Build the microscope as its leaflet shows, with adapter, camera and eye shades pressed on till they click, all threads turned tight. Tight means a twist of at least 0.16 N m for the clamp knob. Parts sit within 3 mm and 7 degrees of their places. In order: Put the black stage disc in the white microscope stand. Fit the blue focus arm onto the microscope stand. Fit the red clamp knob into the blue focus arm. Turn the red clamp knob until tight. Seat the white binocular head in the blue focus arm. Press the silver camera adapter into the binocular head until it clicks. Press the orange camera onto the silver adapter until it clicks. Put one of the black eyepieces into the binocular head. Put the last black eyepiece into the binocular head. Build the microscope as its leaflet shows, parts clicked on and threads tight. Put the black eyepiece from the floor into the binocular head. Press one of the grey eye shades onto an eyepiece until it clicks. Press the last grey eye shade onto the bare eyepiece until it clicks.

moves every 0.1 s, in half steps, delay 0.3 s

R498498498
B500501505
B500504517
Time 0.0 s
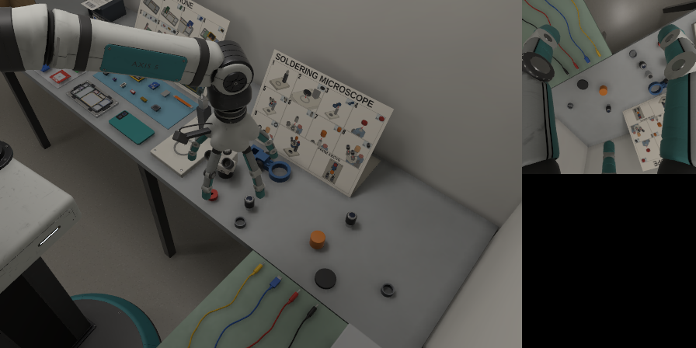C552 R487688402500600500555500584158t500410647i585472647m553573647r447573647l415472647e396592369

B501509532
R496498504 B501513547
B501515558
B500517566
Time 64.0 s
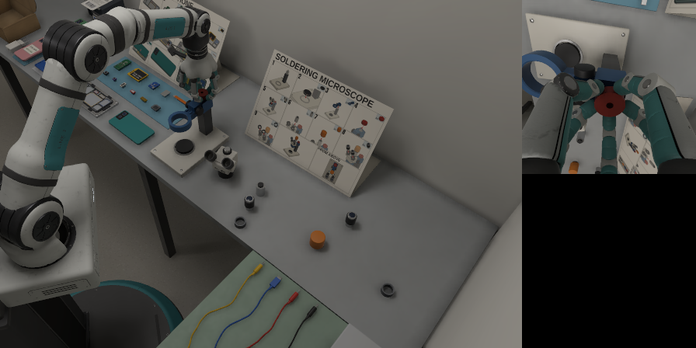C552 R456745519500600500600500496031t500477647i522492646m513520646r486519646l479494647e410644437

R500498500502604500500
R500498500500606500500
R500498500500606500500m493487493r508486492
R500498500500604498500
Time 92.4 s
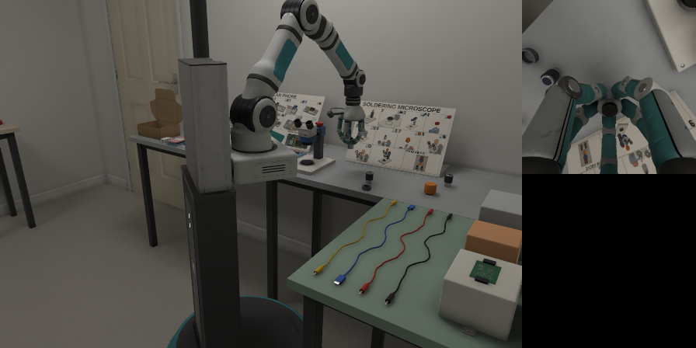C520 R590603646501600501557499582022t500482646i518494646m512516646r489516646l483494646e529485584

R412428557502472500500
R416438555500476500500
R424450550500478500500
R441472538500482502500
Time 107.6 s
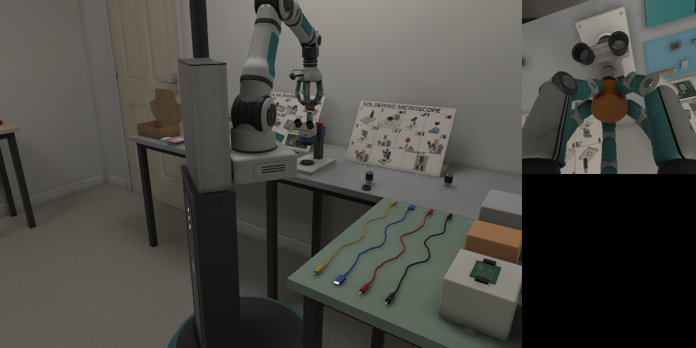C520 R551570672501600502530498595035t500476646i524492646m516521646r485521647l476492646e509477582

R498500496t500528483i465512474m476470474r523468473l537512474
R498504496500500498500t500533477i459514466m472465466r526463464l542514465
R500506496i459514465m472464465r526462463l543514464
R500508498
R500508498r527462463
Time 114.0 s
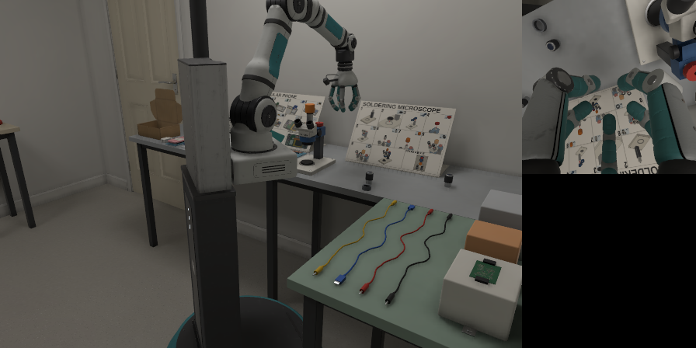C520 R588573652505600502539496592045t500470647i528490647m518525646r482525646l471491646e521479578

R604538445500508496500
R604538445502508496500
R602538445502510496500
R602538445500510496500
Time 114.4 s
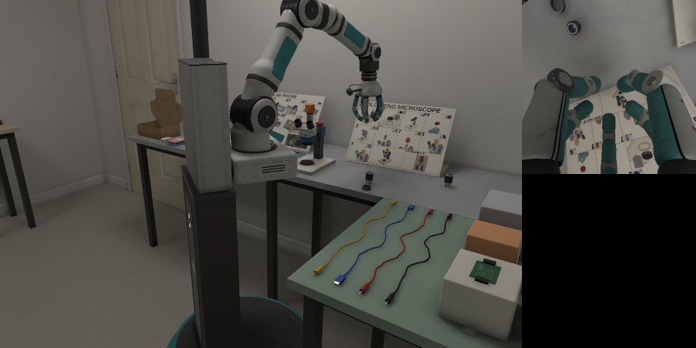C520 R608581642507600502544495590042t500471647i527492646m517524647r483523646l472491647e532484579

R604538445500508496500
R604538445502508496500
R602538445502508496500
R602538445500508496500
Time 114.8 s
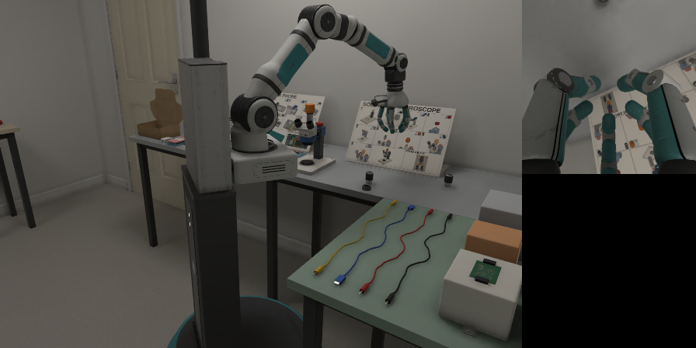C520 R634591629509600502550494586043t500471647i528491646m517524647r483524646l472491647e546493579

R602540447500508496500
R600542447502508496500
R589546453502506496500
R571546462502506496500
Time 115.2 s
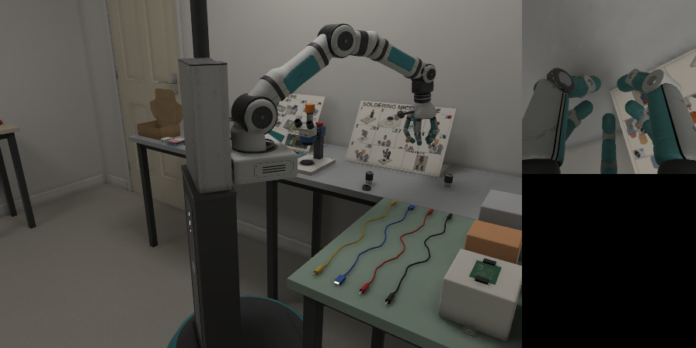C520 R657600617511599502555492583043t500471647i528491646m517524647r483524646l472491647e561508577

R545542475
R524534485500502496500
R508518494
hold
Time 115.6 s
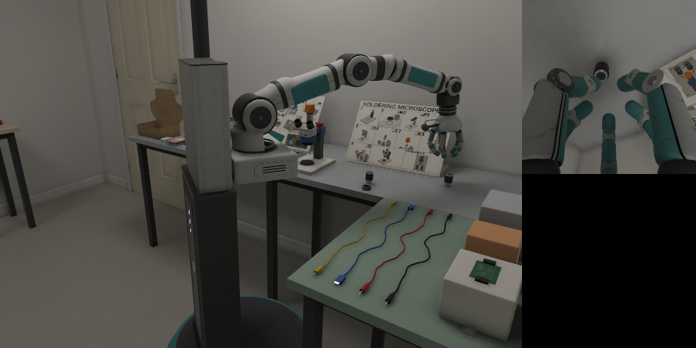C520 R677610608512599502560491580043t500471647i528491646m517524647r483524646l472491647e574531574

hold
hold
hold
hold
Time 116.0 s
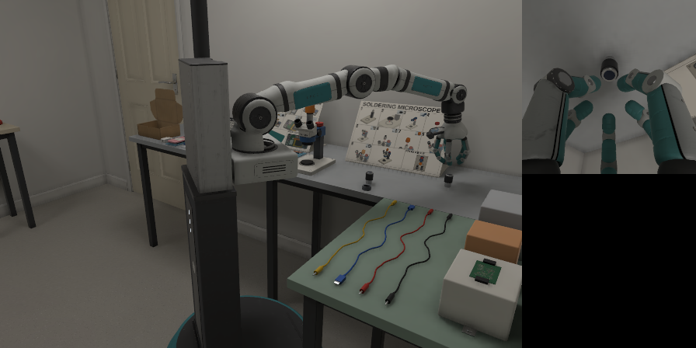C520 R681615606514599502560490579043t500471647i528491646m517524647r483524646l472491647e576537574

hold
R496496498
hold
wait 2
R498512496
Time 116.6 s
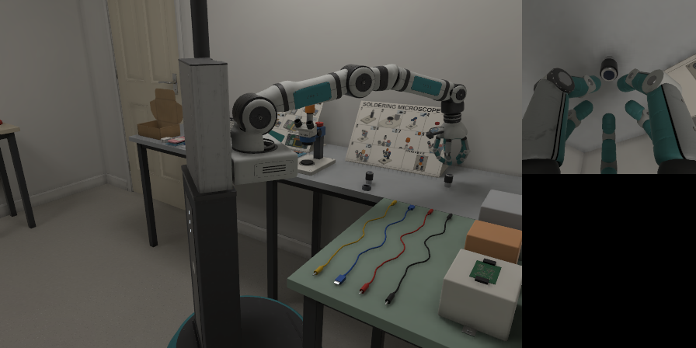C520 R680615606514599502560490579043t500471647i528491646m517524647r483524646l472491647e576537574

R496528496
R496542496
R496550496
R496554496
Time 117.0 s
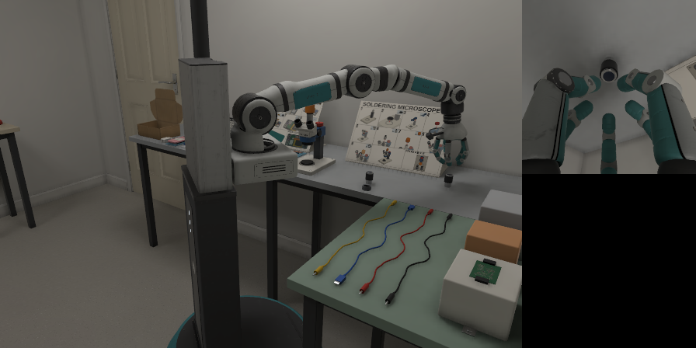C520 R680616606514599502560490579043t500471647i528491646m517524647r483524646l472491647e576537574

R498550496
R498536498
R498522498
hold
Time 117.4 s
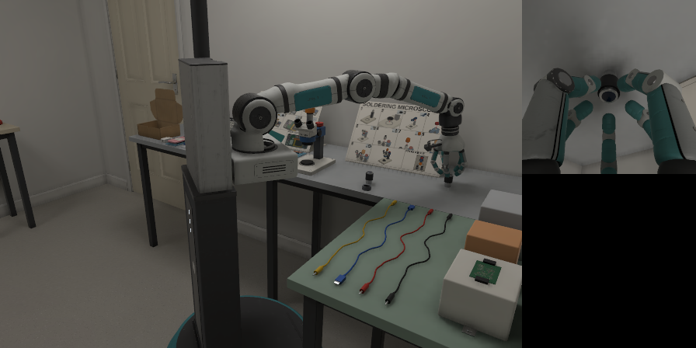C520 R680628606514599502560490579043t500471647i528491646m517524647r483524646l472491647e576541574

R498502498
hold
hold
Rt500502500i499500500m499499500r501500500l502500500
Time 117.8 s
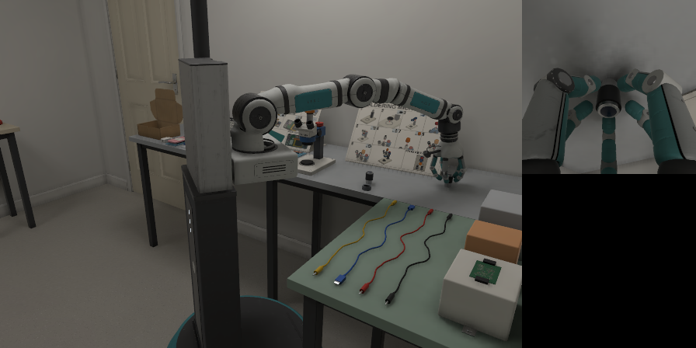C520 R680633606514599502560490579043t500471647i528491646m517524647r483524646l472491647e577545574

Rt500505500i496501500m497496500r502497500l505501500
Rt500505500
Rt500505500i496501500m497496500r502497500l505502500
Rt500505500i496501500m497496500r502497500l505502500
Rt500505500i496501500m497496500r502497500l505502500
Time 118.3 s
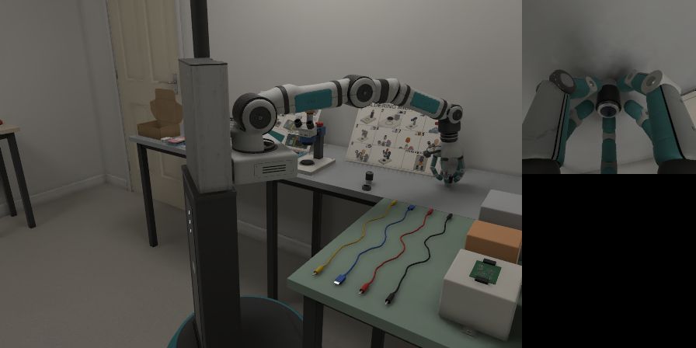C520 R680633606514599502560490579038t500474647i526492646m516522647r484522646l475492647e577545574

Rt500505500i496502500m497496500r503497500l506502500
Rt500500499i495502500m499499499r503497500l501500499
Rt500500499i495502500r500501500
Rt500506498i495501498m495493497r503496498l508502497
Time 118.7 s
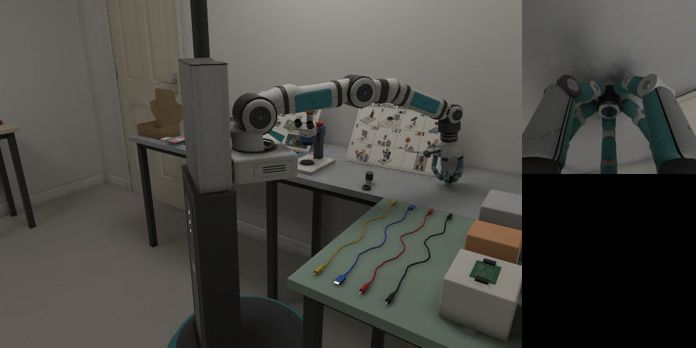C520 R680633606514599502560490579029t500479647i522493647m513518647r486519646l479493647e577545574

Rt500513495i487504492m490486492r509488493l518506492
Rt500515493i482506489m487482489r512483489l523507488
R498494498m487482488
R496478498l521507488
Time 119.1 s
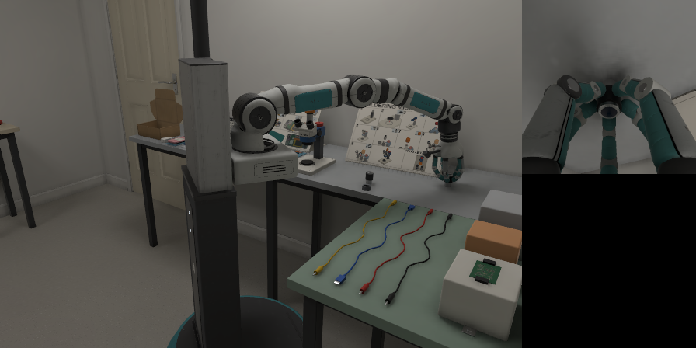C520 R680633606514599502560490579027t500480647i519494647m513518647r487519647l480493647e577545574

R492462500t500514492i482505489
R476452505502498500500r511483489l521508487
R458452511504494498500t500515492m486481488l522508487
R444452516504492496500i481506488m486481487r511482488l523508486
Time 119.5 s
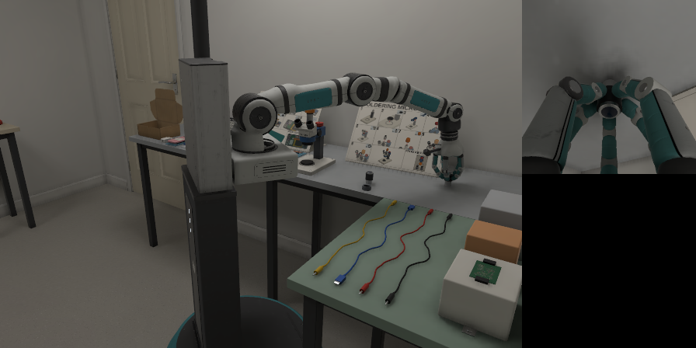C520 R680632606514599502560490579025t500481647i519494646m512517647r488518646l481494647e577543574

R429456520506490496500t500515491m486480486
R417456525506486496500t500516491i480506487r512481487l523508485
R405454529508484494500t500517490i479506486m485479484r513480486l525509484
R393454531508484494500t500519489i476507484m483477482r514478484l527510481
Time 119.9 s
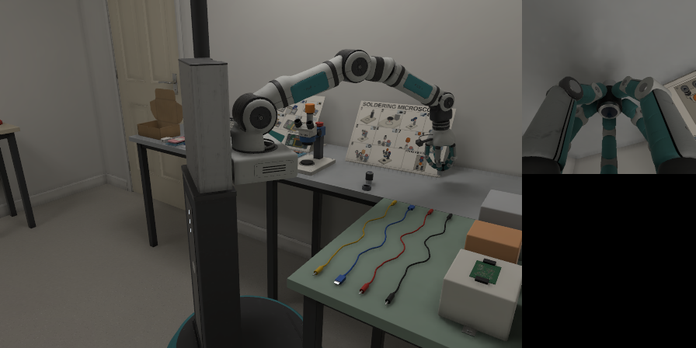C520 R670621609516599505556486582025t500482646i518494646m512517647r487518646l481494647e571525574

R383452536508484494500
R383452536508484494500
R383452536510482492500l527510482
R385452536508482492500
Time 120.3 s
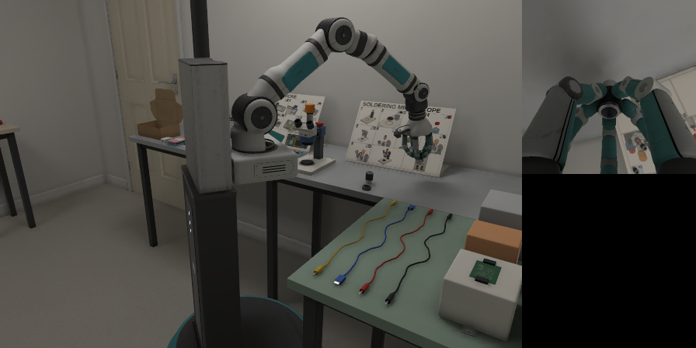C520 R649611616521597513545479587024t500482646i518494646m512517647r487518646l481494647e557501573

R385452534508484492500
R385454536508484492500
R383454534508482492500
R383454534508482490500
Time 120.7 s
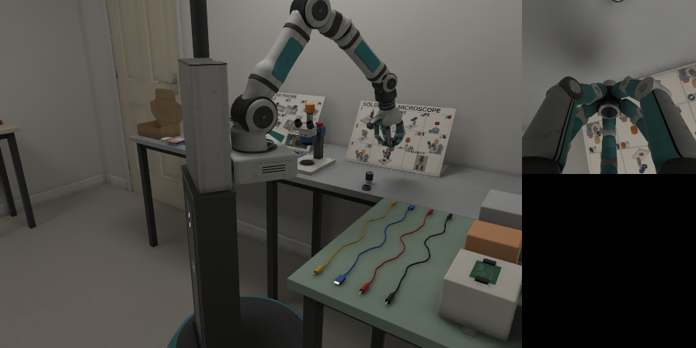C520 R627602624525595521533471590024t500482646i518494646m512517647r487518646l481494647e537484571

R383454534508484490500
R383456534508484490500
R383458534506484490500
R381458532506484488500
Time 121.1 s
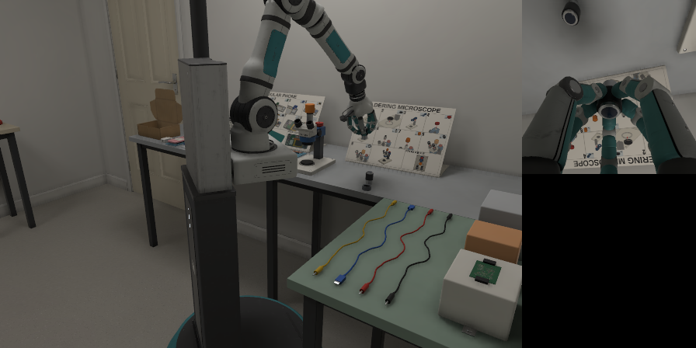C520 R598591633530590531518463591024t500482646i518494646m512517647r487518646l481494647e517474565

R381460532508484488500
R381460532508484488500
R387466534506484488500
R399476535504486490500
